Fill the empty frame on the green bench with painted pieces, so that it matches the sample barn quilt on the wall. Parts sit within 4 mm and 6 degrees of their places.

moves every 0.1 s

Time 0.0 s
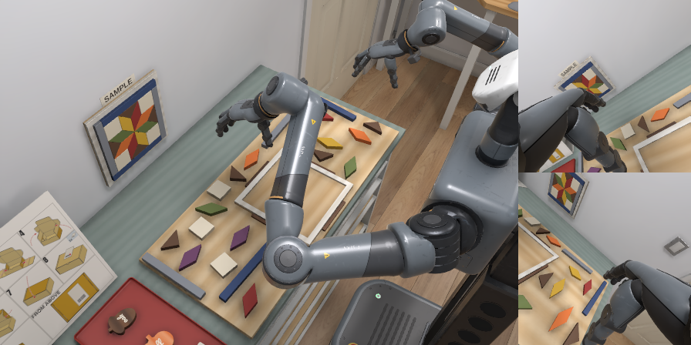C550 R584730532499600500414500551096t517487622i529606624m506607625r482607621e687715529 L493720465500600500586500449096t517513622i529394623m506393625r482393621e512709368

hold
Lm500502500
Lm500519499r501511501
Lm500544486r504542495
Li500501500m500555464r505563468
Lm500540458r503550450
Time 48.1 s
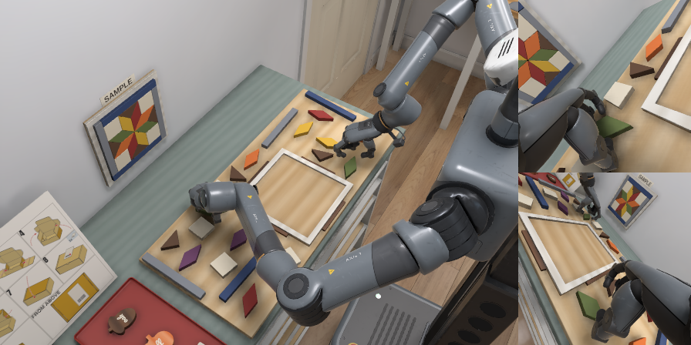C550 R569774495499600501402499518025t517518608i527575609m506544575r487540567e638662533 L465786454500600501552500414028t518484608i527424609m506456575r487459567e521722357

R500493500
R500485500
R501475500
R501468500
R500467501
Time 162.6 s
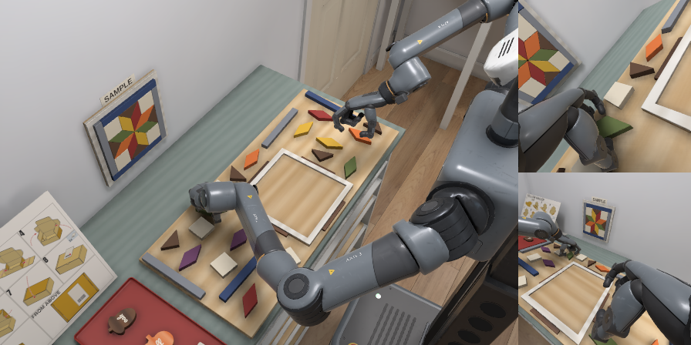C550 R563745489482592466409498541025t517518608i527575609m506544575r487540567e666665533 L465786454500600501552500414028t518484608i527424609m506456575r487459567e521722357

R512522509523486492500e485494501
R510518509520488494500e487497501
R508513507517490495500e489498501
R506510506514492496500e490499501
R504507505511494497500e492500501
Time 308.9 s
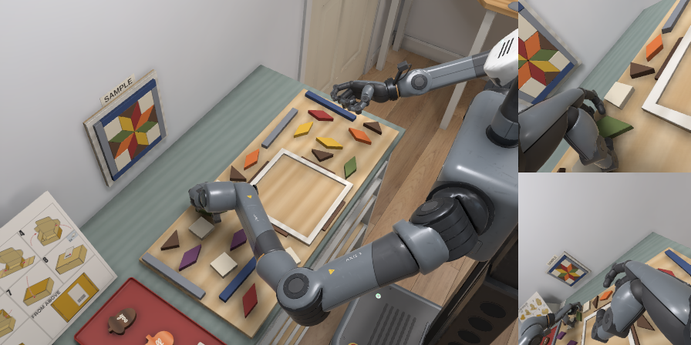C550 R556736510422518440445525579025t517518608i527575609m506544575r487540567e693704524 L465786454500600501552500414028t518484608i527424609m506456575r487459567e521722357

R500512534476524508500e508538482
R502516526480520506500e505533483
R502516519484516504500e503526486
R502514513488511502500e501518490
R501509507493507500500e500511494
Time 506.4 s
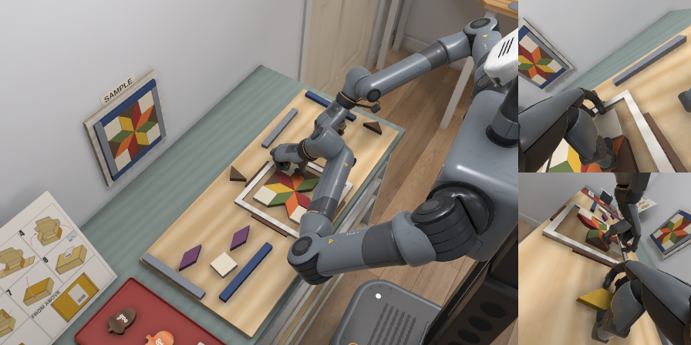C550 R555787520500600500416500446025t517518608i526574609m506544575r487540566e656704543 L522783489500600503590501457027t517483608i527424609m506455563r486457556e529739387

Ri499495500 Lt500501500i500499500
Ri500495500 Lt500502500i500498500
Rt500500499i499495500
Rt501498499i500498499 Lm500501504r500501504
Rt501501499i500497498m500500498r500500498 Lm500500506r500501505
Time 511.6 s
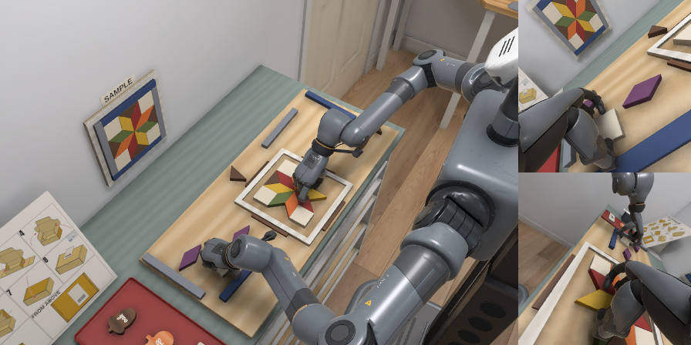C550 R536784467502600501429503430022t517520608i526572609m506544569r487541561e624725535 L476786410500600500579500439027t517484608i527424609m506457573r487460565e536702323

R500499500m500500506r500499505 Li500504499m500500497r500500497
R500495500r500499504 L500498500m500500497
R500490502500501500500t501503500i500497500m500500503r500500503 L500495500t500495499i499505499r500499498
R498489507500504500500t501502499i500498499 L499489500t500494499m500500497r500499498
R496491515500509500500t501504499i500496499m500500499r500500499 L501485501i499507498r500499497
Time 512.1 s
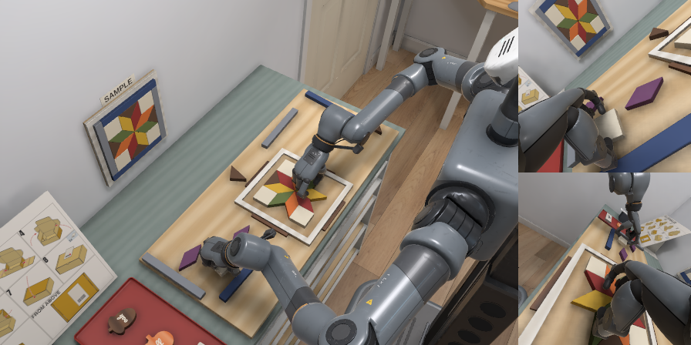C550 R535780469502600501426503433019t518522608i526571609m506544574r487540567e625724536 L476783410500600500579500439027t517483608i527423609m506456568r487459561e536700323

R494494526500515500500t500503500i500497500m500500501r500500501 L507483506500499499500
R491496534500521500500t500501500i500498500m500501500r500500499 L513483512t501492498i499508498m500500497r500499497
R488498542501526501500m500500501r500500501 L522486521500498500500
R488500546501528501500i500499500 L529490527500498500500
R488500547501528500500t500503499i500496499m500500499r500500499 L536496533500497500500m500499498r500499499
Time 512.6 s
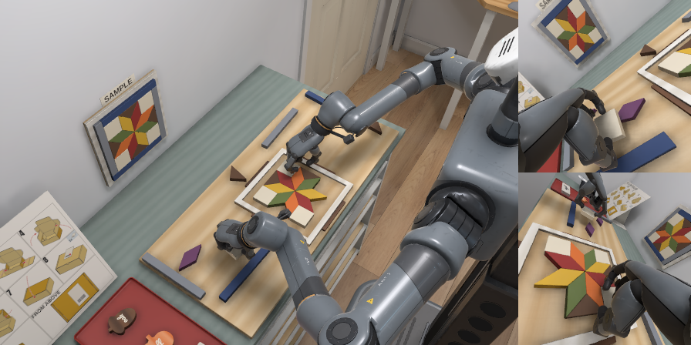C550 R530779490502600501405502470016t518523607i526568609m506544575r487540567e632725537 L487776419501600500581500442027t517483608i527423609m506456565r487458558e536699323

R487500547501529500500t500501500i500499500m500500501r500500499 L540499536500497500500e491524512
R487500547501529501500i500501500m500500501r500500501 L542500537500497500500
R487500548501529501500i500502501m500500501r500500501 L542500538500497500500
R487500547501529501500e497505497 L542500538500497500500
R487501547501529501500e493504497 L543501538500497500500
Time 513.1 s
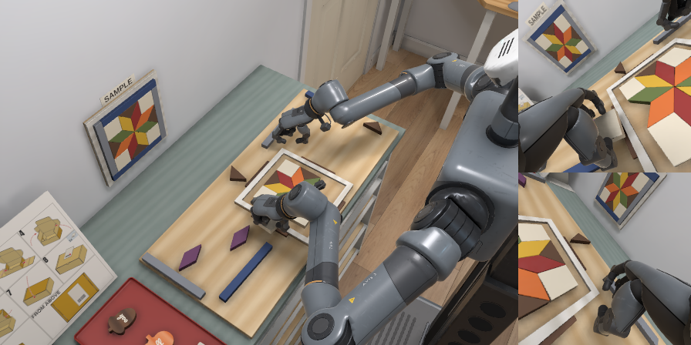C550 R523779515502600500403502524015t518524607i526568609m506544575r487540567e634728536 L509776439500600500585500447027t517483608i527423609m506455564r486457557e531716333

R486502547501529501500 L542500538500497500500
R487504546501528501500 L542500538500497499500
R489506540502524501500 L542500537500497499500e495532546
R491507531502519501500 L543500537500497500500e497528550
R494507519501513501500 L543501537499497500500e501527553
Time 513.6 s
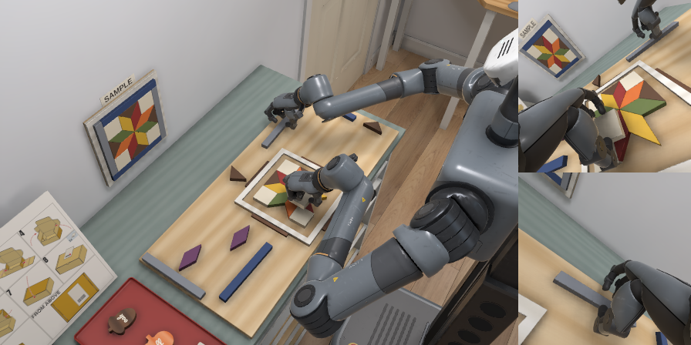C550 R518782536501600501422500563015t518524607i526568609m506544575r487540567e628731533 L532776458501600501588500452027t517483608i527423609m506455564r486457557e528735356

R497506510500507501500 L541502536500498500500e506524553
R499503504 L535504531500498500500e508519544
R500501501501501500500 L528505524500498500500e508513535
L518505515
L510503508
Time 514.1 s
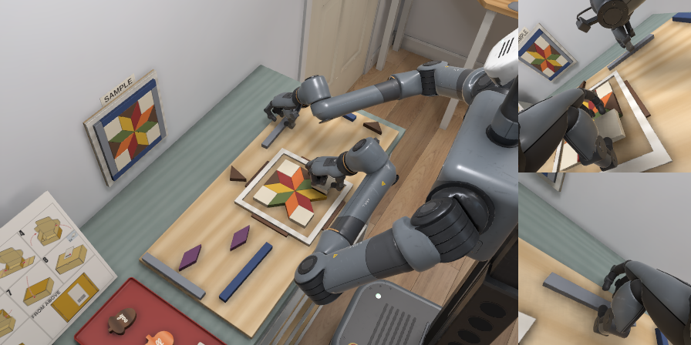C550 R517783538500600501425499566015t518524607i526568609m506544575r487540567e627732532 L547778471501600500589499455027t517483608i527423609m506455564r486457557e532744378

L504502503
hold
Lt502493499r500500499
hold
hold
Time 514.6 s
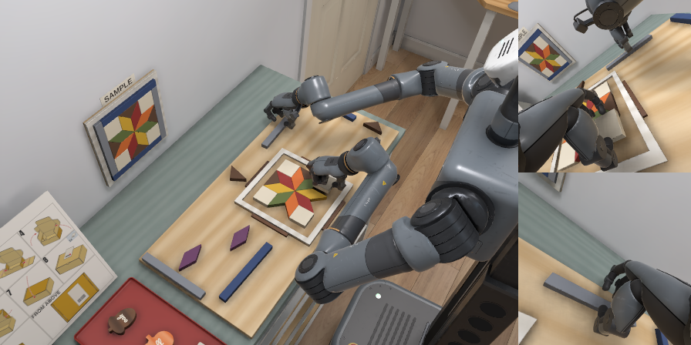C550 R517783538500600502425499566015t518524607i526568609m506544575r487540567e627732532 L547778472501600500589499455027t517483608i527424609m506455564r486457556e533744379

hold
hold
L502502498503499500500
L503504497505499501500
R500503500 L502508498
R501506500 L501511499
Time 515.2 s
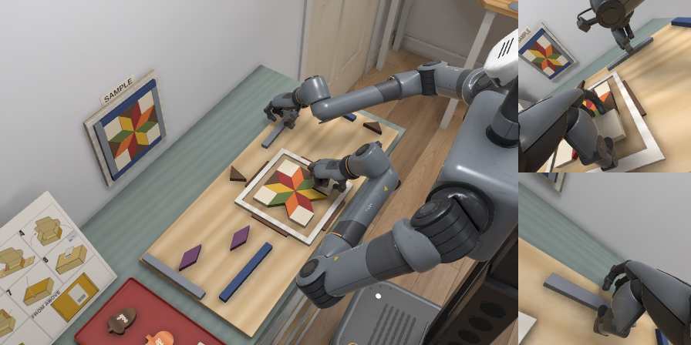C550 R517783538500600502425499566015t518524607i526568609m506544575r487540567e627732532 L548780471500600505590502456027t517483608i527424609m506455564r486457556e533745376

R501509500499500500500 L500511500
R500509500 L498506500
R500506500 L497503500
R500503500t500503500i500497500 Lt501494499i499506498
Rt500505500i500495500 Lt501498500i500502500
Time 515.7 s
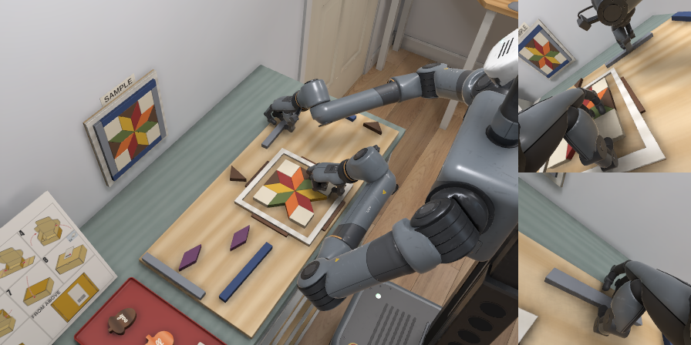C550 R517787538500600501425500566014t518525607i526567609m506544575r487540567e627734531 L547783471500600505590502456027t517483608i527424609m506455564r486457556e534746375

Ri500495500 Lt500501500i500499500
Ri500495500 Li500498500
Rt500502500i500495500 Lt500502500
Rt500497500i500497500
Rt500500499i500498498m500500499r500500499 Li500498501
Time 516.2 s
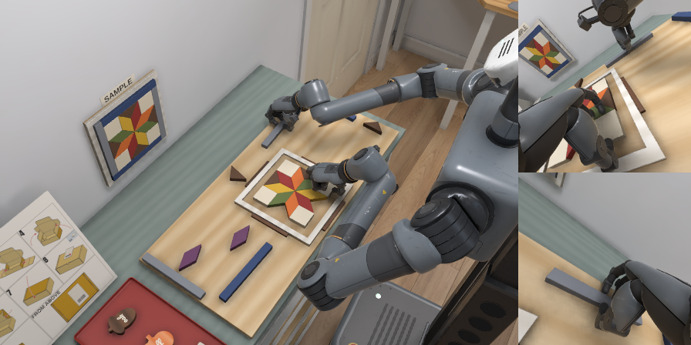C550 R517787538500600501425500566007t517528608i525561610m506544575r487540567e627734531 L547783471500600505590502456030t517485608i527422609m506455564r486457556e534746375

Rt500502499i500498498m500500497r500500497
hold
R500497500t500504499i499496499m500500497r500500497 L500495500
R500494500t500504499i499494498m500500497r500500497 L499491499t500498499i500502499m500501511r500503511
R500489500t501505498m500500497r500500497 L495490495t500492499i499509499
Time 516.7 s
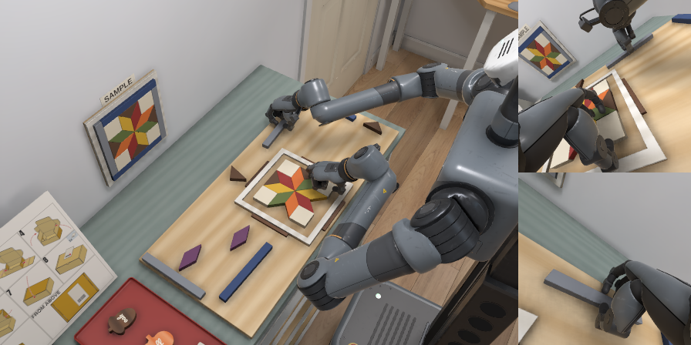C550 R518786538500600501425500566007t517529608i525560609m506544571r487540563e627733532 L547781471500600505590502456030t517485608i527421610m506456566r487458559e534745375

R501486499500499500500t501506498i500493497m500500497r500500497 L490493488t500497500i500502499
R503481494500495500500t501507497i499492496m500500497r500500497 L483496478t500496500i500503499m500499501r500500501e492488474
R506478487500489500500t501508497m500500497 L476498471499501500500i500504500m500500501r500499500
R510482479501482500500m500500497r500501498 L471499465t500497500m500500501
R514489472500475500500 L468500462i500505500r500500501
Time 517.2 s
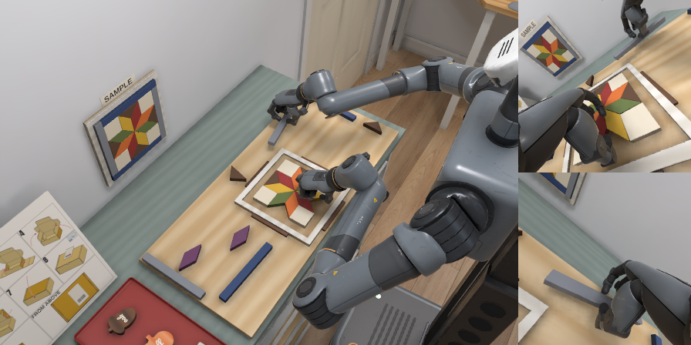C550 R520777533500600501416499554007t517529608i525560609m506544566r487541559e631729535 L537779459500600504589502455019t518479608i526429609m506456575r487459566e530739360

R517494467500470500500m500501498r500501498e521485511 L467500461499501500500t500497500e499472451
R519498463500467500500 L467500461t500499500i500501500e501467453
R520501462499465499500 L467500460499501500500t500499499i500503499m500500499r500500499e504464456
R519500462499465499500m500500499r500501499 L467500460t499500500i500501500m500499500r500500499
R519500461499465500500 L467499461t500499500i500501500m500499500
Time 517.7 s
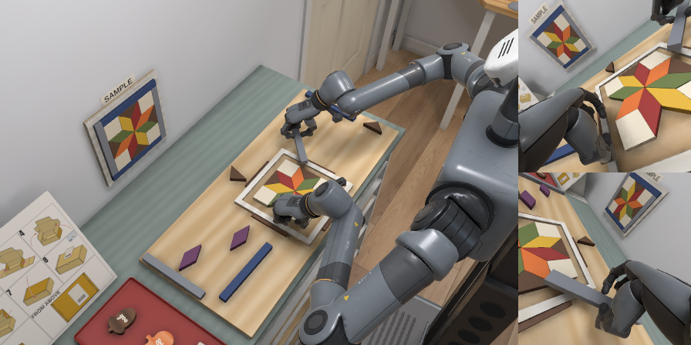C550 R529776514500600501400500496007t517529608i525560609m506545564r487542557e641721540 L519779438500600503589501453015t517476607i526433608m506456574r487460566e532721335

R519500461499465500500 L466500461499501500500i500499500m500500501
R520503462499465500500 L467500460i500499500r500500501
R518505463499466500500 L467500460
R516507469500471499500 L467501460499500500500e510458484
R512507475500477499500 L468502462499501500500
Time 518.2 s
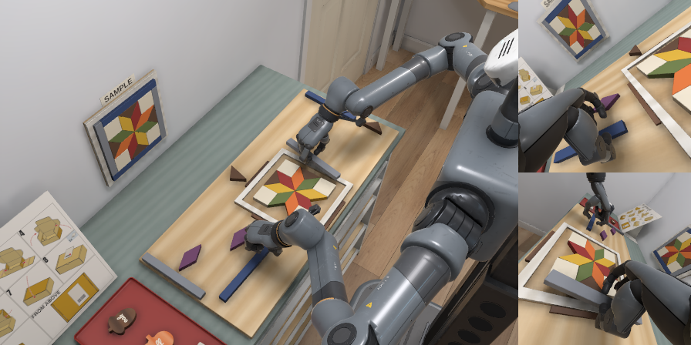C550 R539777494499600501420500439007t517529608i525560609m506545564r486542556e640715542 L502779418500600501588500452015t518475608i526432609m506456575r487460567e538700322

R508507484499485500500 L472503467
R505506491499492500500 L479505474
R502503496 L487504484
R500500499500499499500 L493504491499500500500
L496502496
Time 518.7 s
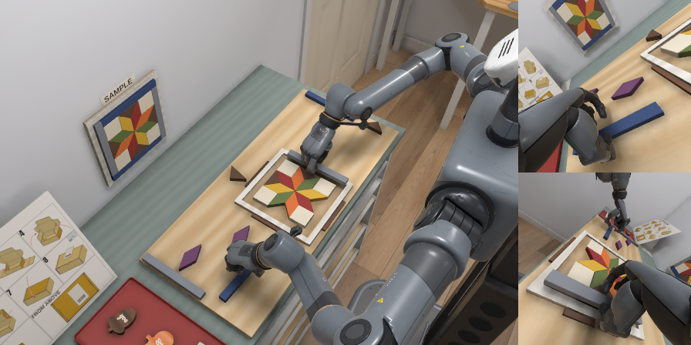C550 R541780489499600500431500428007t517529608i525560609m506545564r486542556e638715542 L491782406501600500587500451015t518475608i526432609m506456575r487460567e541691319

R500500500
hold
L501500500
hold
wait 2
R498501499500501500500
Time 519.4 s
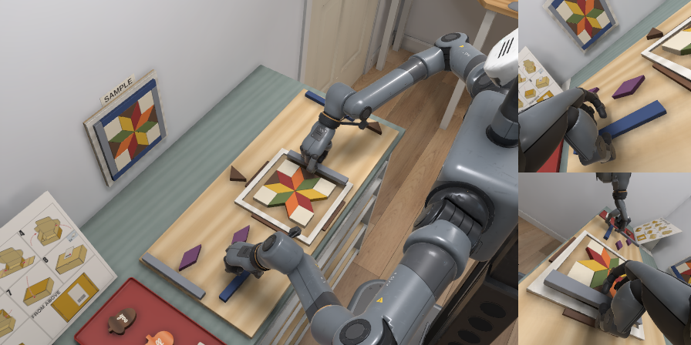C550 R541780489500600500431500428007t517529608i525560609m506545564r486542556e638715542 L491782406501600500587499452015t518475608i526432609m506456575r487460567e541691319

R497502498500502499500
R498505499
R499507500 L500501500
R500507499 L501504500
R500504499 L502508499
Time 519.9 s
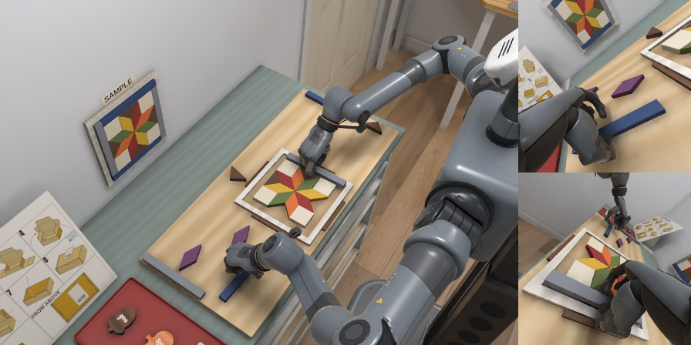C550 R540783488501600500429500429007t517529608i525560609m506545564r486542556e637717541 L491783406501600500587499452015t518475608i526432609m506456575r487460567e541692319

L502509499
R499501499 L501508500
R500502499 L500506500
R500504500 L500504500
hold
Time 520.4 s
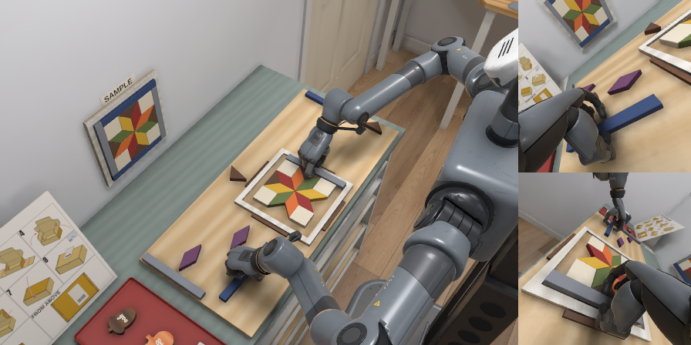C550 R540784488501600500429501429007t517529608i525560609m506545564r486542556e637718541 L492786405501600500587499452015t518475608i526432609m506456575r487460567e540695319

R500501500
hold
Rt501504498i500496498 Lt500495500i500505500
Rt499500500i500499500
Rt500499500i500501500 Li500505500
Rt500498500i500502500 Li500505500
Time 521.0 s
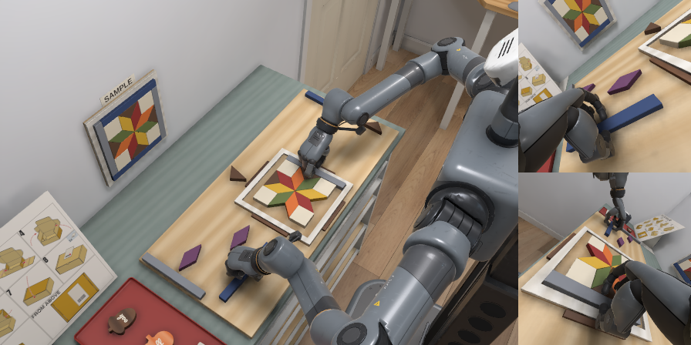C550 R540784488500600500429500429008t517528608i525560609m506545564r486542556e636718540 L492786405501600500587499452008t518471608i525437609m506456575r487460567e540695319

Rt500497500i500504500m500500501r500500501 Lt500503500i500502500
Rt500499500i500505500m500499505r500499505 Lt500501499i500501499m500500499r500500499
Rt500501500m500500506 Lt501497498i500503498m500500497r500500497
Rm500500506r500499505 Lt501494498i500505497
R500497500m500500506r500499505 L500498500t500498499i500502499m500500497r500500497
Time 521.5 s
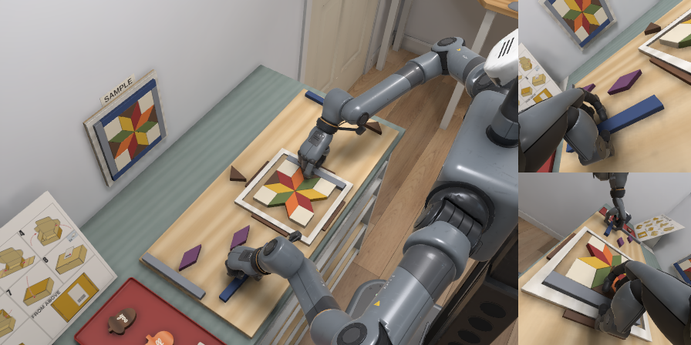C550 R540784488500600500429500429011t517527608i526565609m506544571r487541562e636718540 L492786405501600500588499452007t518471607i525439608m506456573r487460564e540695319

R500492500r500499505 L500496500t500497500i500503499m500500497r500500497
R503490503t500495500i500505500m500500503 L500492500i500504499m500500497r500500497
R508490507t500490500i501510500r500500502 L500487500t500496499i499505499m500500497r500500497
R516493514500501500500 L501483505t501494498i500506498m500500497
R523495522 L502481512t501493497i500507497m500500497r500499498
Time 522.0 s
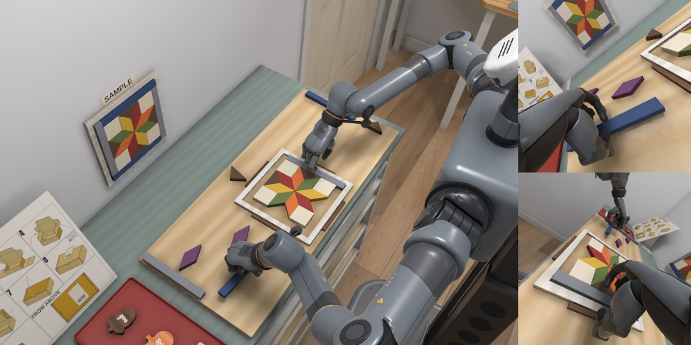C550 R545780492500600500429500430024t517518608i527575609m506544574r487540567e641714542 L492780407501600500587499452007t517471608i525440609m506456568r487460560e541691319

R530497529500501500500 L504483524t501492497m500500497r500499498
R533499533 L506487535500499500500m500500497r500499498
R535500534 L507493544r500499498
R535500534500501500500 L508497550
R536501535 L509500554500499500500e476541533
